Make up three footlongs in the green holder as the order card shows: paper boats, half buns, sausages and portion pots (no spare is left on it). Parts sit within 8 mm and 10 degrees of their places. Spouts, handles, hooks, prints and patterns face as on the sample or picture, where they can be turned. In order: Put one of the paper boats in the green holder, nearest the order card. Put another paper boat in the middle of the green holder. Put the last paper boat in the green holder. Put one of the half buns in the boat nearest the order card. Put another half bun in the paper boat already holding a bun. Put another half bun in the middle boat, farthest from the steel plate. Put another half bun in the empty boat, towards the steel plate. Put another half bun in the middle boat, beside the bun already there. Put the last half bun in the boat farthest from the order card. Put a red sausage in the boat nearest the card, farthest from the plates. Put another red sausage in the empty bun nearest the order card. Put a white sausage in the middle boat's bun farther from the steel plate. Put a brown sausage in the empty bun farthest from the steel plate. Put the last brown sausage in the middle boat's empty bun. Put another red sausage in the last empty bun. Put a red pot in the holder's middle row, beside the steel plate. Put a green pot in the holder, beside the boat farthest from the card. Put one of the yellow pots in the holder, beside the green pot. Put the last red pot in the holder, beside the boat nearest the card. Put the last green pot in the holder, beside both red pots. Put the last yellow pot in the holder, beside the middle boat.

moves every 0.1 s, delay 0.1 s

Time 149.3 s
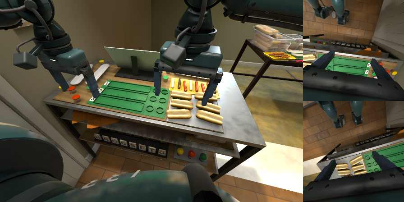C543 R518552309500600500405500531110e588507281 L444559323499600500405499532110e381509282 E518544

hold
B500501498
B501505493
B502510486
B503515479
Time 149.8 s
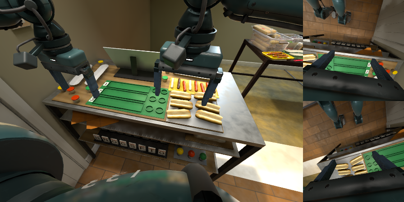C543 R518552309500600500405499531110e588507281 L444559323499600500405499532110e381509282 E518544

B504520472
B505525466
B506528461
B507531457
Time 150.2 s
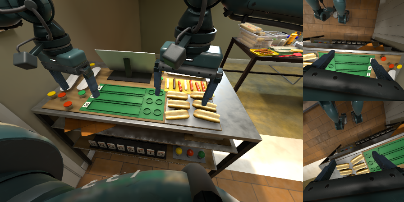C543 R518552309500600500405500531110e588507281 L444559323499600500405499532110e381509282 E518544

B507533453
B508535450
B508536448
B508536448
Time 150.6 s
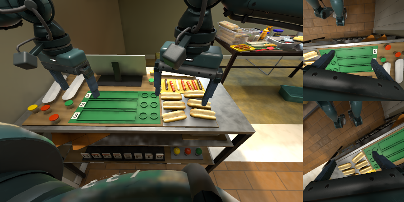C543 R518552309500600500405500531110e589507282 L444559323499600499405499532110e382509279 E518544

B508536449
B508535450
B508534452
B507532455
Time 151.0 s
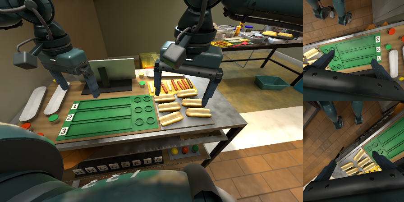C543 R518552309500600500405500531110e589507281 L444559323499600499405499532110e382509279 E518544

B506528460
B505525465
B505521471
B504516477
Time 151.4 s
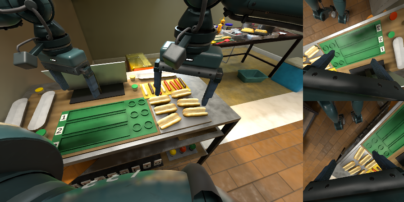C543 R518552309500600500405500531110e588507281 L444559323499600499405499532110e382509280 E518544

B502511483
B501507490
hold
hold
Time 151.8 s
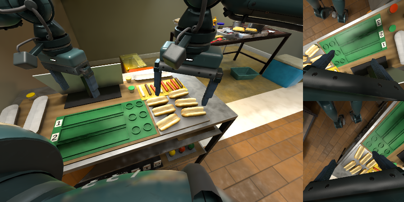C543 R518552309500600500405500531110e588507281 L444559323499600499405499532110e381509282 E518544

hold
hold
hold
E501500
E514498
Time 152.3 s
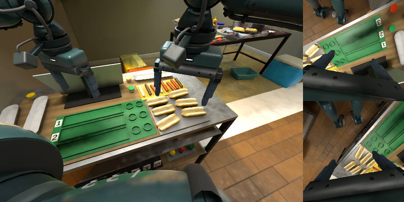C543 R518552309500600500405500531110e588507281 L444559323499600500405499532110e381509282 E518544

E541495
E572491
E594488
E597488
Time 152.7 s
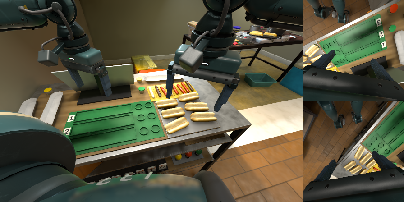C542 R532552304500600500412500548110e596507263 L462559331499600500413499549110e393509303 E529542

E577490
E546494
hold
hold
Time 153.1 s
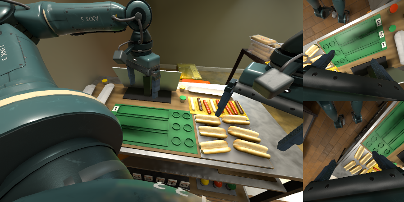C540 R554553289500600500432500573110e601508231 L496560338499600500433499574110e422510332 E548540

hold
hold
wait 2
L500494501500496500500
L499487503500490500500
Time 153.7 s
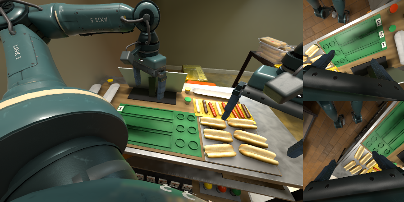C540 R554553289500600500433500574110e601508230 L497560338499600500433499574110e422510333 E548540

L498474508500477500500
L497463512500465500500
L497456515500456500500
L496455516499451500500
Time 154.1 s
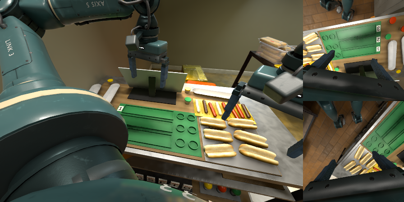C540 R554553289500600500433500574110e601508230 L496547342499600500409499541110e423501328 E548540

L496457517499450500500
L496462517500450500500
L496476517500450500500
L497489517500450500500
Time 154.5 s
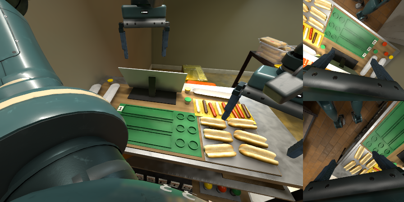C540 R554553289500600500433500574110e601508230 L494530349500600499405499468110e427490321 E548540

L496496518500450500500
L496499517500450500500e508484488
L496500517500450500500e507489493
L496500517500450500500e506495498
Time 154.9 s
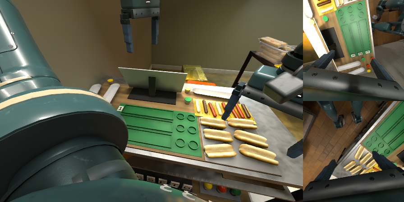C540 R554553289500600500433500574110e601508230 L493528356500600499453499412110e430484317 E548540

L496501517500450500500e504501504
L496501517500450500500e506498502
L496500517500450500500e506499503
L497499517500450500500e506499504
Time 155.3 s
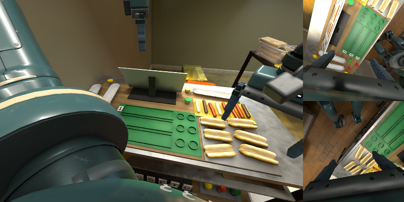C540 R554553289500600500433500574110e601508230 L491528364501600499526499404110e432484318 E548540

L496501517500450500500e506501505
L496501517500450500500e505502506
L496500517500450500500e507501505
L496500517500450500500e506501507
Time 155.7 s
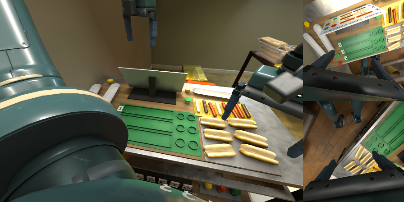C540 R554553289500600500433500574110e601508230 L489528372500600500590500456110e435484321 E548540

L497500516500450500500e508500505
L496500516500449500500e508501506
L496500517499449500500e509500505
L496500517500450499500e508501507
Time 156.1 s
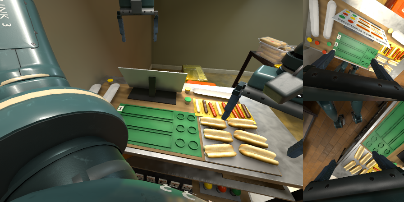C540 R554553289500600500433500574110e601508230 L487528379500600500595500530110e439484323 E548540

L497500517500450500500e510500505
L497500517500450500500e510503507
L496500517500450500500e510502506
L496501517500450499500e510503507
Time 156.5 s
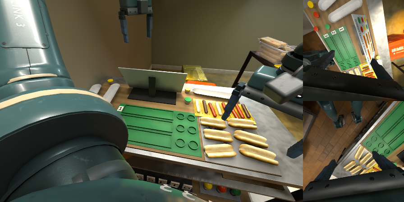C540 R554553289500600500433500574110e601508230 L486528386500600500557500582110e443485326 E548540

L496503516500450499500e510503507
L496506515499452500500e510502506
L497509513500461500500
L498512510500471500500
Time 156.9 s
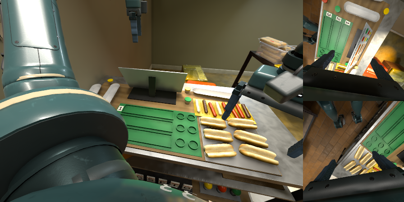C540 R554553289500600501433500574110e601508230 L484530393500600500488500599110e447486329 E548540

L499510506500484500500
L500505502500494500500
L500502500
hold
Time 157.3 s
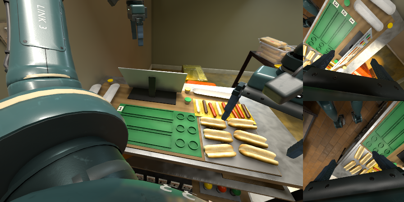C540 R554553289500600500433500574110e601508230 L484534395500600500468500595110e448486329 E548540

hold
L497500500500503500462
L494500500500507500500
L485500501500516500500
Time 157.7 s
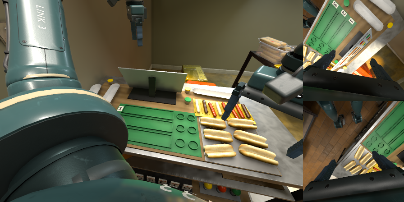C540 R554553289500600500433500574110e601508230 L483534395500600500472500596097e447487329 E548540

L476500501500526500500
L469500502500534500500
L465500502501539500500
L464501502501540501500
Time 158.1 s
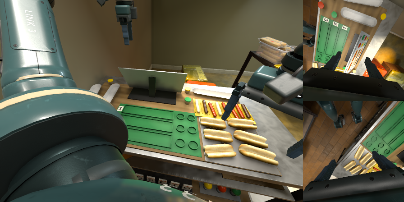C540 R554553289500600500433500574110e601508230 L469534396501600500527500596072e437491329 E548540

L464503501500540501500
L464507501500541501500
L464512502500541501500
L464522502500541501500
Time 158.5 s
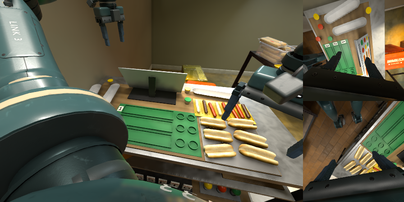C540 R554553289500600500433500574110e601508230 L455537396500600500572500569072e427498328 E548540

L464531502500540501500e472532500
L463542502500540500500
L465550502500539500500
L471556502500534501500
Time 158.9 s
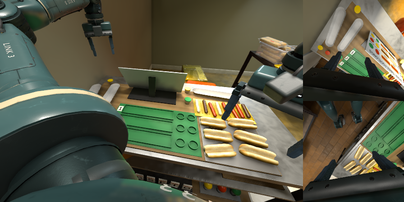C540 R554553289500600500433500574110e602508230 L438557397501600500599499510072e415513328 E548540

L478560502500527501500
L486562501501516501500
L493562500500507501500
L497559499
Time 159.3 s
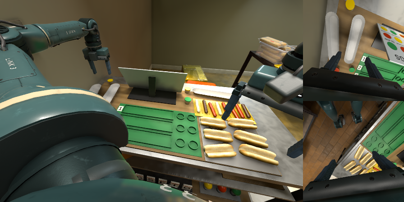C540 R554553289500600501433500574110e601508230 L433584398500600500599500489072e410521327 E548540

L499555500
L500547500
L499538500501500500500
L499528500
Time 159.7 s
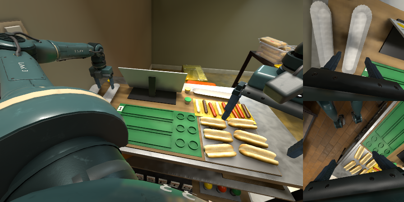C540 R554553289500600500433500574110e601508230 L433603398500600500599500489072e411525329 E548540

L500519500
L500510500
L500504500
L500501500
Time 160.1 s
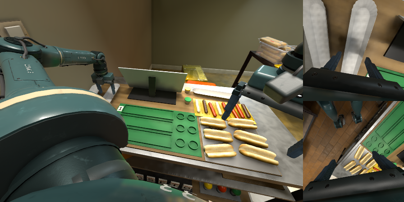C540 R554553289500600500433500574110e601508230 L433607398500600500599500489072e412527330 E548540

hold
hold
hold
L500500502
L501501504
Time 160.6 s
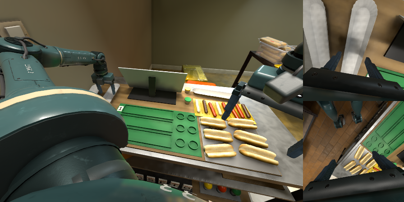C540 R554553289500600500433500574110e601508230 L433607398500600500599500489072e412527330 E548540

L502504505
L501507504
L501510502
L500512501
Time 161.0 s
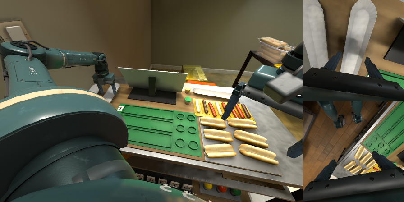C540 R554553289500600500433500574110e601508230 L433610400500600500599500489072e413530331 E548540

L500512500
L500510500500500500497
L500505500500500500496
L500500500
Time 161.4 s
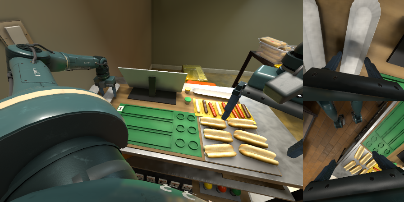C540 R554553289500600500433500574110e601508230 L433614400500600500599500489068e413532332 E548540

L500499500500500500497
hold
L500500500500500500497
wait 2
L500494500
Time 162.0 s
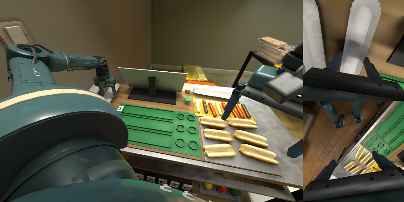C540 R554553289500600500433500574110e601508230 L433614400500600500599500489064e413532332 E548540

L500486500
L500473500
L500463500
L500456500
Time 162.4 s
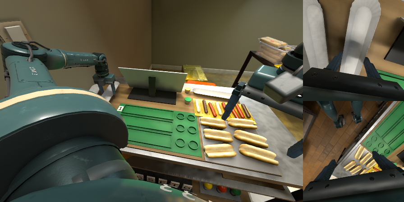C540 R554553289500600500433500574110e601508230 L433603400500600500599500489064e412528330 E548540

L500455500
L500454500
L500455500
L500455499
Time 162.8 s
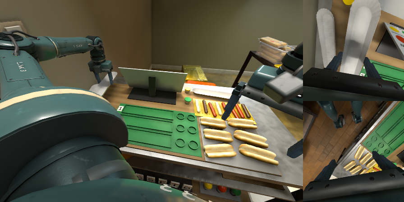C540 R554553289500600500433500574110e601508230 L433585400500600500599500489064e411523328 E548540

L502455498499499500500e501498500
L508455496499494500500e502498501
L517456491500488499500e502495501
L533462483500478500500e503487498
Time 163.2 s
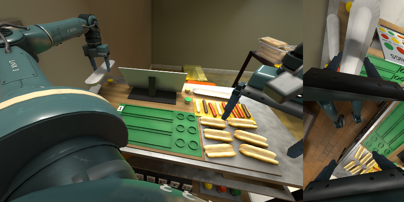C540 R554553289500600500433500574110e601508230 L436566398500600500600500495064e411521328 E548540

L548471475500468500500e506474495
L558483470500461499500e509463492
L563494468500458499500e512467495
L564501467499457499500e516474500
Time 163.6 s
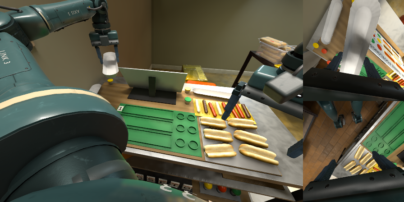C540 R554553289500600500433500574110e601508230 L456555387499600501590500543064e415508326 E548540

L564504467499457498500e521474502
L563509467499457498500
L560516468499459498500
L548528475500467499500
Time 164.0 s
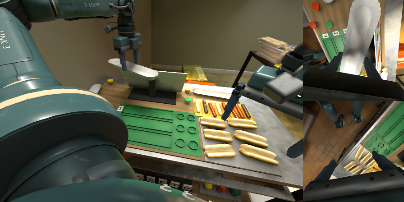C540 R554553289500600500433500574110e601508230 L483557373499600500547500588064e426496327 E548540

L534539483500477499500
L518549492500488499500
L506557498
L500561500500499498500
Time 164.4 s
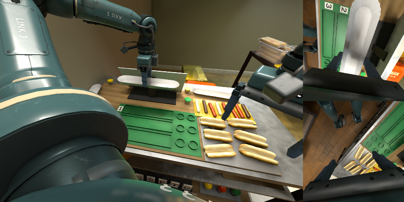C540 R554553289500600500433500574110e601508230 L495578366499600500520500598064e435496332 E548540

L499560500e508523519
L500554500
L500545500500500500500
L500534500
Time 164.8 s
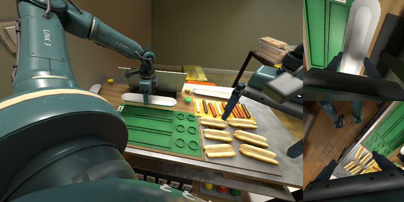C540 R554553289500600500433500574110e601508230 L495602366500600500520500598064e440504339 E548540

L499523501
L500513501
L500506500
hold
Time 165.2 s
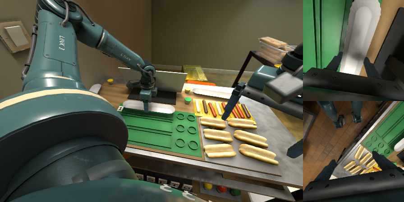C540 R554553289500600500433500574110e601508230 L495609366500600500520500598064e442506342 E548540

hold
hold
L499501500
L498502500
L498503500
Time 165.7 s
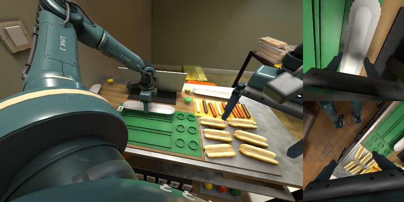C540 R554553289500600500433500574110e601508230 L495609366500600500520500598064e442507342 E548540

L498505500
L499507500
L500507500
L500506500
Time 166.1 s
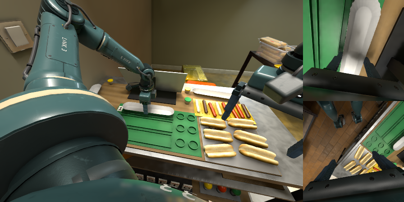C540 R554553289500600500433500574110e601508230 L494612366500600500520500598064e443508342 E548540

L500505500
L500503500
L500502500500500500505
hold
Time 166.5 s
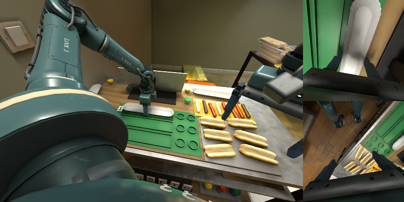C540 R554553289500600501433500574110e601508230 L494613366500600500520500598066e443508343 E548540

hold
hold
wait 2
L500495500
L500487500
